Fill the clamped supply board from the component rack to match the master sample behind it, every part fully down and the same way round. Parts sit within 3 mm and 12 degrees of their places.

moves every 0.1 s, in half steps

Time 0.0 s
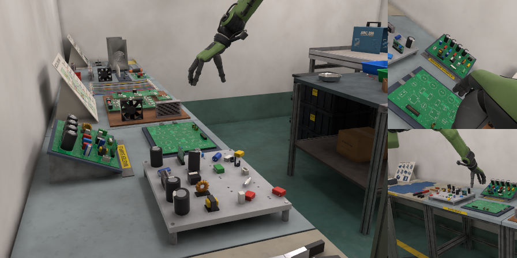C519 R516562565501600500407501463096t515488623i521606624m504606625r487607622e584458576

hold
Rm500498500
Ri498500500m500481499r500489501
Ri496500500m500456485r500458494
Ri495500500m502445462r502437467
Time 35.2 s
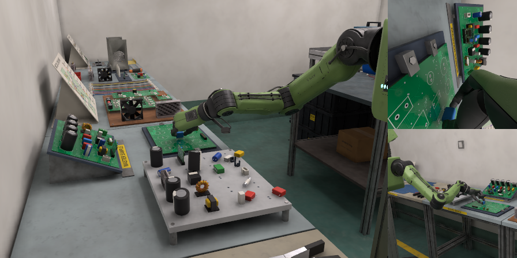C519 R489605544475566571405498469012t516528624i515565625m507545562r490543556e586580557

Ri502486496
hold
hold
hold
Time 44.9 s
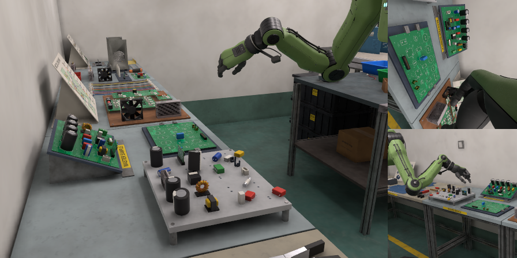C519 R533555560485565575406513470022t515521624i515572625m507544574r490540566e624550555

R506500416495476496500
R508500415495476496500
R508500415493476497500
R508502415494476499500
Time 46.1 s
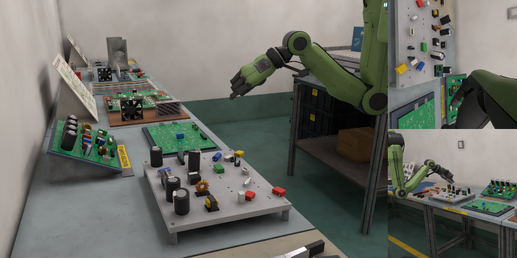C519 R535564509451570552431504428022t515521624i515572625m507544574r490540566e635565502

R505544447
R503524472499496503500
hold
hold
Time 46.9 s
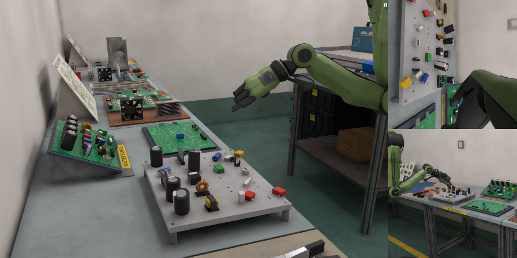C519 R536569502447569549434502425022t515521624i515572625m507544574r490540566e641563493

R500466500e500466500
R500456500e499458498
R500444500e496456498
R500442500e494456499
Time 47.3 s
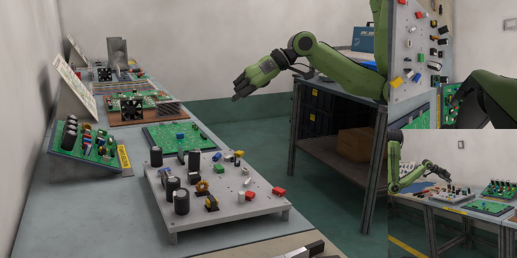C519 R536560502446569549434502425022t515521624i515572625m507544574r490540566e640555493

R500450500e497456499
R500458500e502456499
R500460500e502456499
R502456499e502456499
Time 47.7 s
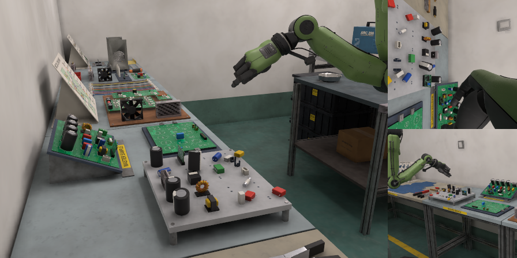C519 R536550503446569549434502425022t515521624i515572625m507544574r490540566e640546493

R501456497e501456497
R499456498e501456497
R500456500e500456500
R500456500e500456500
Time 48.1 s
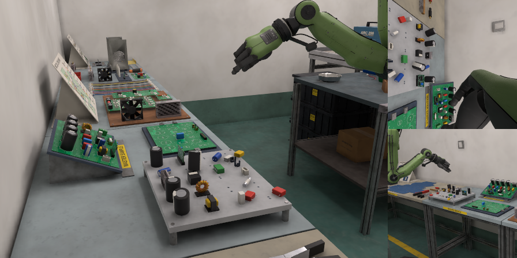C519 R536541502446569549434502425022t515521624i515572625m507544574r490540566e640537493

R500458500e502456499
R500466500e507456500
R500478500e507466500
hold
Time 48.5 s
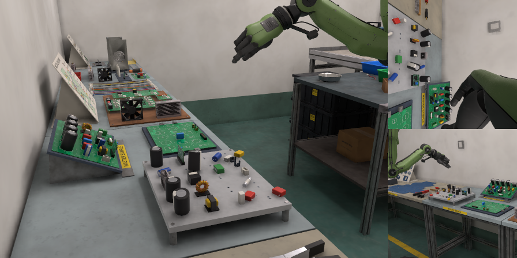C519 R536534502447569549434502425022t515521624i515572625m507544574r490540566e641528493

hold
hold
hold
hold
B500500501
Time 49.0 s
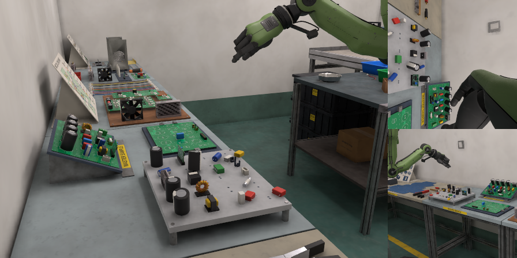C519 R536534503447569549434502425022t515521624i515572625m507544574r490540566e641528493

B500500505
B500500513
B500500523
R499500498 B500500532
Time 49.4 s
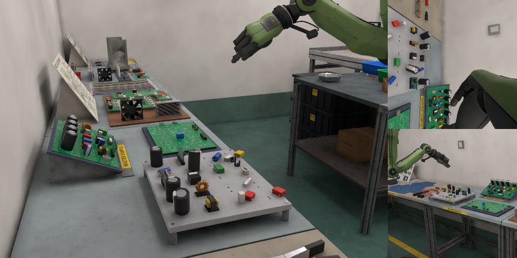C519 R534534499445569547436502423022t515521624i515572625m507544574r490540566e640528492

B500500540
B500500548
R501500497 B500500555
B500500561
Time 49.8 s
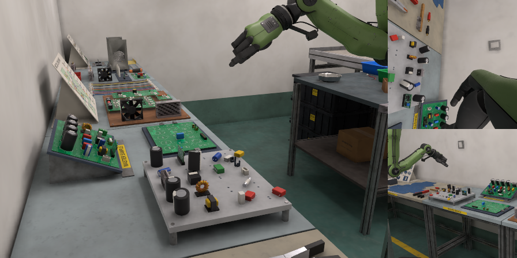C519 R531534483439569539447502415022t515521624i515572625m507544574r490540566e637528491

R499500498500500500500 B500500567
B500500572
B500500577
B500500580
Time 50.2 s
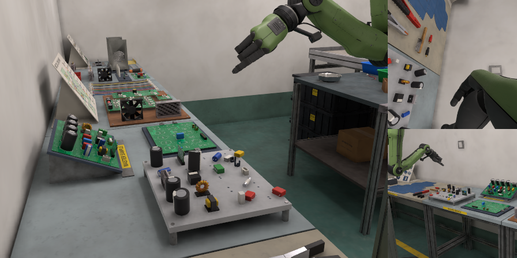C519 R530534458432569526466501406022t515521624i515572625m507544574r490540566e632528487

R502498498 B500500583
B500500586
B500500586
B500500587
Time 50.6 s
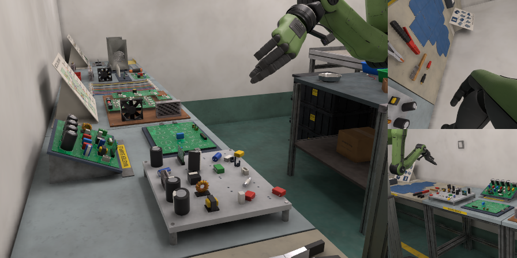C519 R535533429428569509490501401022t515521624i515572625m507544574r490540566e627528482

B500500586
R500500500 B500500583
B500500581
B500500577
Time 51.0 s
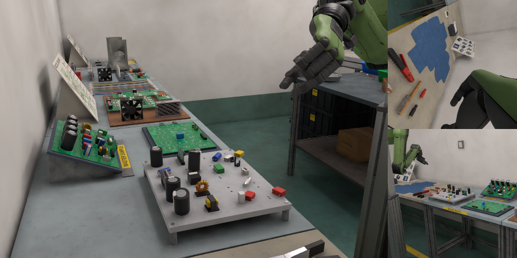C519 R547534402428569491514501401022t515521624i515572625m507544574r490540566e623528476

B500500573
B500500568
B500500562
B500500555
